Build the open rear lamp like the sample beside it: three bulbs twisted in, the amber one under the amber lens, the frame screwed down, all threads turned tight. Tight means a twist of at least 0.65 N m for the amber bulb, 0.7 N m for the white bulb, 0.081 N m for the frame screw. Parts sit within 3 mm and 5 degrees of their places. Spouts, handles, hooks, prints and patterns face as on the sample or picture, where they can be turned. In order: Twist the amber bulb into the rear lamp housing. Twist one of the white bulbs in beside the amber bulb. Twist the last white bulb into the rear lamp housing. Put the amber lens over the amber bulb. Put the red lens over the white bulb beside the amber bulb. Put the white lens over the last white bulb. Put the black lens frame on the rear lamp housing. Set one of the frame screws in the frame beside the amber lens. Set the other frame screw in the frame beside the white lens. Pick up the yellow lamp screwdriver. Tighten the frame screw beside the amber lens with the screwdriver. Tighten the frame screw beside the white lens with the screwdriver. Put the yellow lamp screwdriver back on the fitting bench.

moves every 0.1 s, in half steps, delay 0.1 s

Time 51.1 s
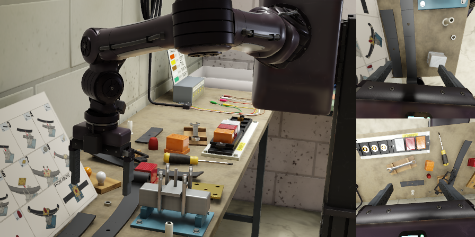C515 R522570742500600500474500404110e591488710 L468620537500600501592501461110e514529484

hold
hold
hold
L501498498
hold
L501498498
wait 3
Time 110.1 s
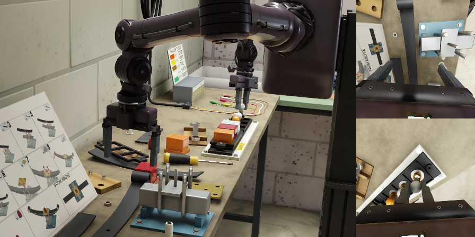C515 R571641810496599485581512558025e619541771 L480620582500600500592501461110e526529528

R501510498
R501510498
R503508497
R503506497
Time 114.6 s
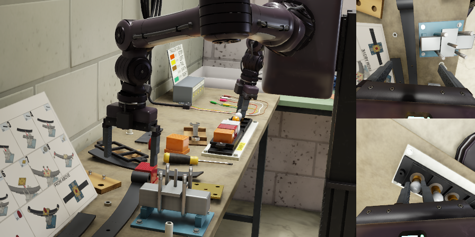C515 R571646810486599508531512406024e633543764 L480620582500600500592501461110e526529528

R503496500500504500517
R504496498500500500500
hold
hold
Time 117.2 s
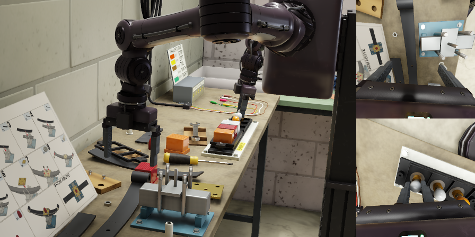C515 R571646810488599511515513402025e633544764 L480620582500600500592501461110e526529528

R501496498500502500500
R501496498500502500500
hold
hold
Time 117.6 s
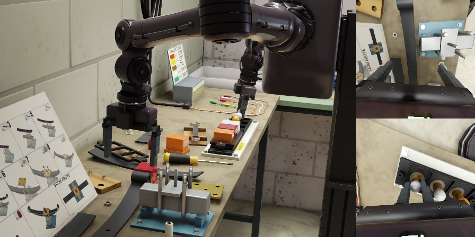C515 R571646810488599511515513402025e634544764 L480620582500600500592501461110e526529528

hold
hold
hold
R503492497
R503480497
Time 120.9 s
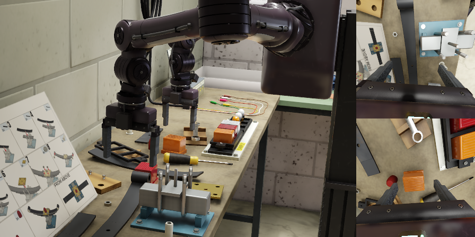C515 R509637721500600500590500457086e560539765 L479620581500600500592500461110e526529528

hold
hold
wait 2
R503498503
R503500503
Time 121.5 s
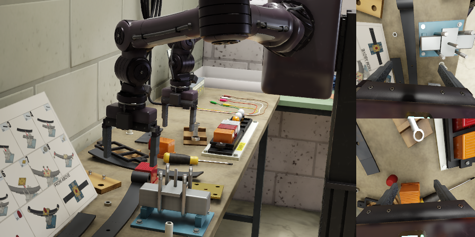C515 R509638720500600500590500457086e560539765 L479620581500600500592501461110e526529528

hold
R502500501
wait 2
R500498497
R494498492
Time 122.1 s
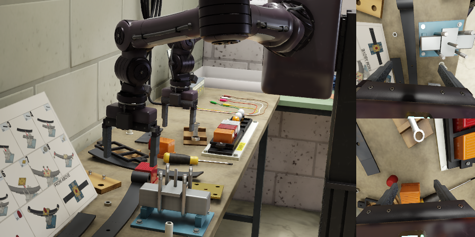C515 R509638721500600500590500457086e560539765 L479620581500600500592501461110e526529528

R484498484
R480500478500502500500
R472500471
R469498469500502500500
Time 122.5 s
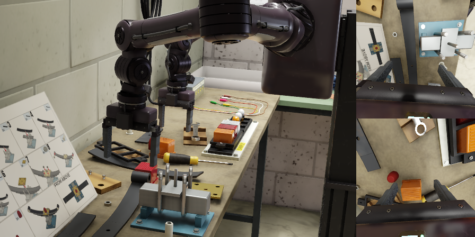C515 R506638718500600500590500457086e556540763 L480620581500600500592501461110e526529528

R470498470
R477500475500502500500
R486498483
R492498491
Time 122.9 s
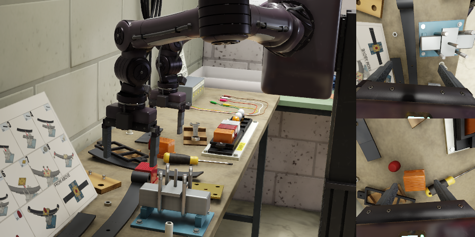C515 R499638711500600500590500455086e548541758 L479620581500600500592501461110e526529528

hold
R500500500
hold
hold
R504510501
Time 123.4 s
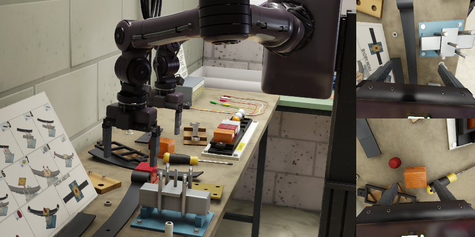C515 R497638710500600500589500455086e547541756 L480620581500600500592501461110e526529528

R504522501
R503534500
R502540501
R502538501
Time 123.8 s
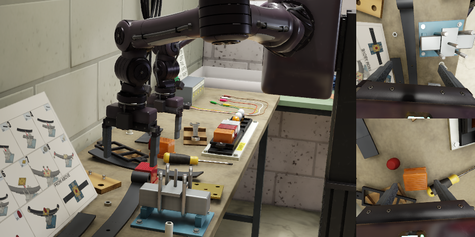C515 R497643709500600500589500455086e546543756 L480620581500600500592501461110e526529528

R502532501
R504520501
R503510500
hold
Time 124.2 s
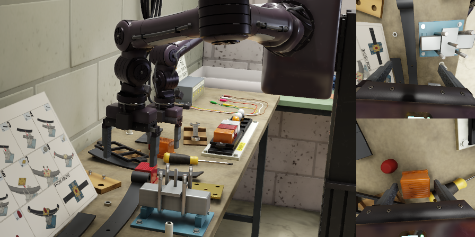C515 R497650710500600500589500455086e545547755 L479620581500600500592501461110e526529528

hold
R502498501500502500497
hold
hold
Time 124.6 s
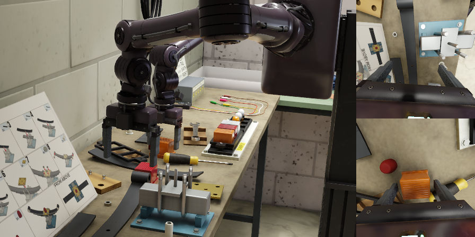C515 R497650710500600500589500455086e545547754 L480620581500600500592501461110e526529528

R504500501
hold
hold
hold
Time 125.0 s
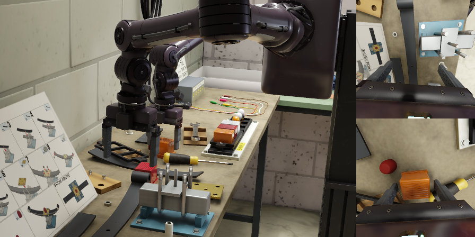C515 R497651710500600500589500455084e545547754 L479620581500600500592501461110e526529528

R502498501500500500497
hold
R502498501499500502497
hold
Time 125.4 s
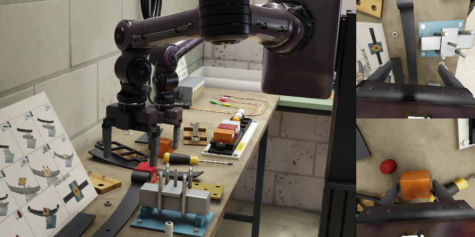C515 R497650710500600500589500455077e545547754 L479620581500600500592501461110e526529528

R503500500500500500497
R503500500
R502500501500500500497
hold
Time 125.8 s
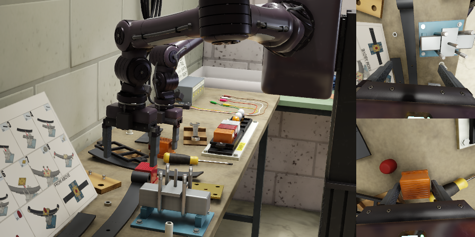C515 R497651710500600500589500455071e545548754 L479620581500600500592501461110e526529528

R504498501500500500497
R504498501
R502498501500500500497
hold
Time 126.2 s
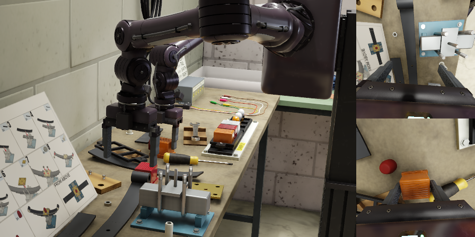C515 R497650710500600500589500454065e545548754 L479620581500600500592501461110e526529528

R502498501500500500497
hold
R503500500499500502497
hold
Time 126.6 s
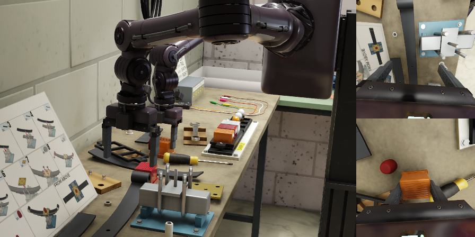C515 R497650710500600500589500454062e545547754 L479620581500600500592501461110e526529528

hold
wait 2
R502492501
R503482503
R508464506502498501500e503478505
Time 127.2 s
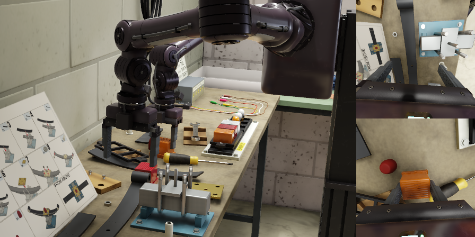C515 R497650710500600500589500455062e546547755 L479620581500600500592501461110e526529528

R514448512e512470513
R523432522500498500500e525464523
R533424533500496500500
R542430546500496500500
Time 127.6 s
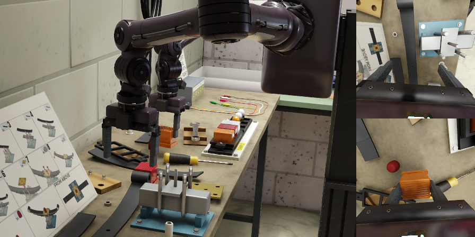C515 R500639712500600500590500456062e549541758 L479620581500600500592501461110e526529528

R552440557498494499500e563456534
R561460564498494499500e574464536
R566478571500494500500e586488538
R572492576500494500500
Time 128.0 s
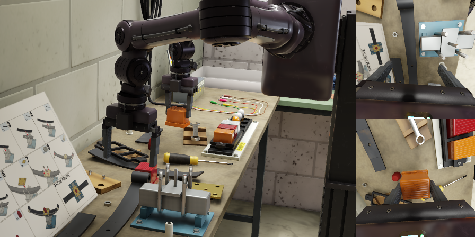C515 R510626724500600500591500460062e565533767 L479620581500600501592501461110e526530528

R575500579500494500500
R575500579501494498500
R573498578501494498500
R573498578500496500500
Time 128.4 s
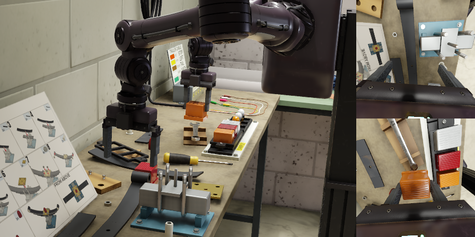C515 R526626741500600500593500464062e588535774 L480620581500600500592500461110e526529528

R573500578500496500500
R573500578500494500500
R573498578501494498500
R573500578501494498500
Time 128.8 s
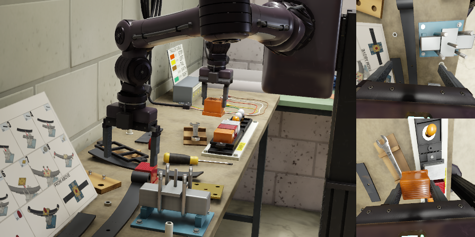C515 R542626758500600499595500468062e612541773 L480620581500600500592501461110e526529528

R572504576500494500500
R564506567502494501500e555494478
R556508555e539480485
R540506539500498500500e522480492
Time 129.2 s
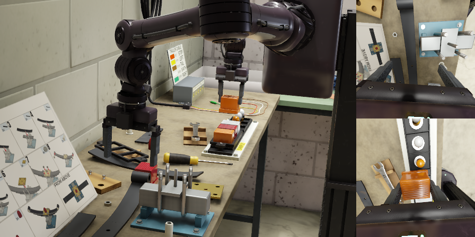C515 R558627775500600500596500472062e628543767 L480620582500600500592501461110e526528528

R522504524500498500500
R509502511
hold
hold
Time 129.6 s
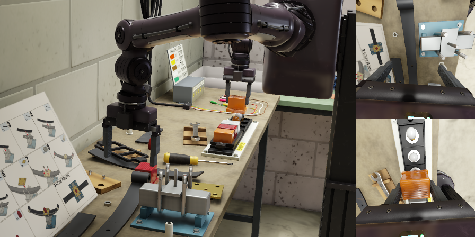C515 R563628781500600500596500473062e632540765 L480620582500600500592501461110e526529528

hold
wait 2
R500498494
hold
hold
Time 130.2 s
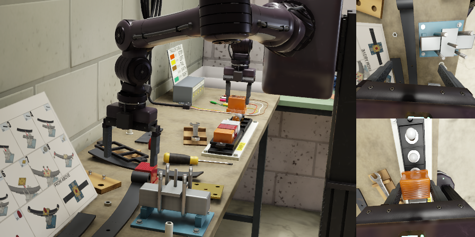C515 R563628781500600500596500473062e632540765 L480620582500600500592501461110e526529528

hold
R501510498498500499500
R503526500493500496500e477490512
R503542500488500495500
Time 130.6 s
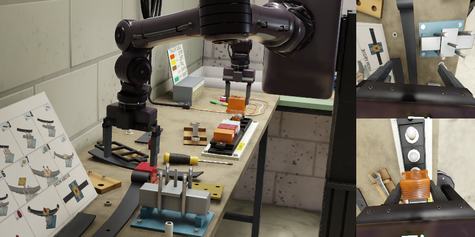C515 R563629781500600499596499473062e631540765 L480620582500600500592501461110e526529528

R500550500487500494500
R500542500491500495500
R500528500494500498500
R503518500
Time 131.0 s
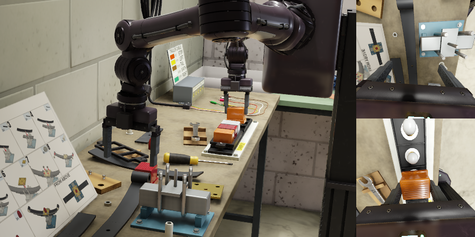C515 R563639781505599491596493474062e624539769 L479620582500600500592500461110e526528528

R503510500
R500502500
R497500503
R497500503504500501500
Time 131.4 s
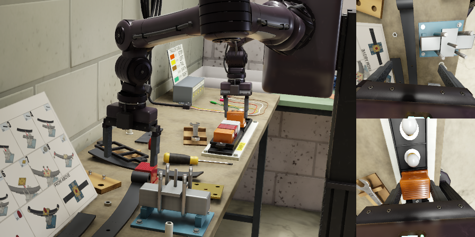C515 R563642782505599489596492474062e622539770 L480620582499600500592501461110e526528528

R500500500506500502500
R501502498509500505500
R501504498513500506500
R503506497513500506500
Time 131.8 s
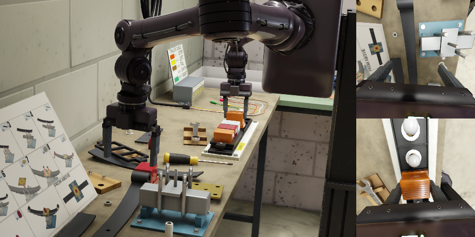C515 R563642782504600492596494474062e623539769 L480620582500600500592501461110e526528528

R503506497509500505500
R501506498505500504500
R501506498
hold
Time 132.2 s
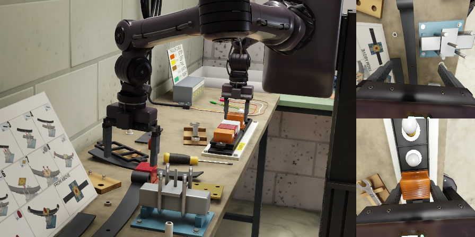C515 R563644781500600500596500473062e626539768 L480620582500600500592501461110e526528528

hold
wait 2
R501498498500500500517
hold
hold
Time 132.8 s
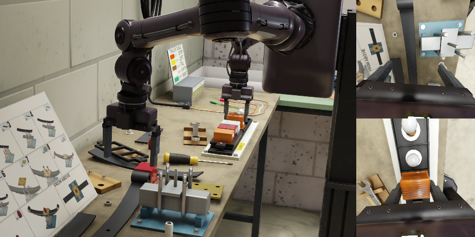C515 R563645781500600500596500473062e626539768 L480620582500600500592501461110e526528528

hold
hold
hold
hold
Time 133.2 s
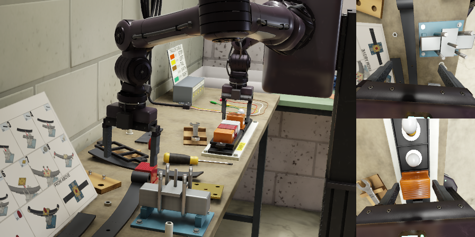C515 R563645781500600500596500473079e626539768 L480620582500600500592501461110e526528528

hold
R501490498
R501482498
R500468494500498500500
R498458487500496500508
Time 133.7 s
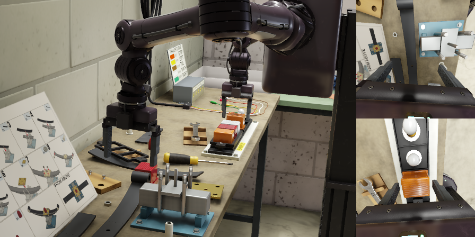C515 R563642781500600500596500473079e627538768 L480620582500600500592501461110e526528528

R488456471500492500500
R476460451500484500500
R463472432500478500500
R455484417500474500500
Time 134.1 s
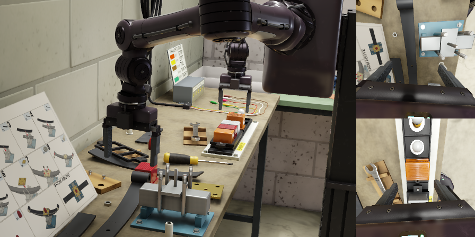C515 R559633773500600500598500482087e628538767 L480620582499600500592501461110e526528528

R451494409500470500500e445514522
R451498406500470500500
R452498408500470500500
R452498408500470500500
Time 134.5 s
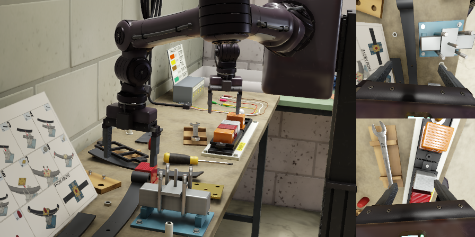C515 R549632756500600500600500502087e617540771 L480620581500600500592500461110e526529528

R454500406500470500500
R451498406500470500500
R451498406500470500500e389512501
R451500406497470500500e384504489
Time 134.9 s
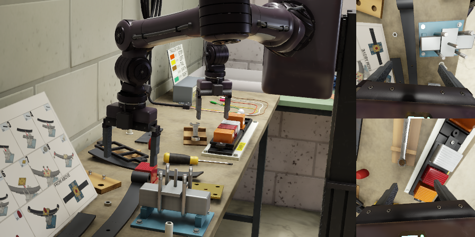C515 R536632733500600501596500528087e596544774 L480620581500600500592501461110e526529528

R452498408499470502500e379488476
R452498408500470500500e374472467
R451498409500470500500e374458451 Le496502502
R453498410500470500500e384460442
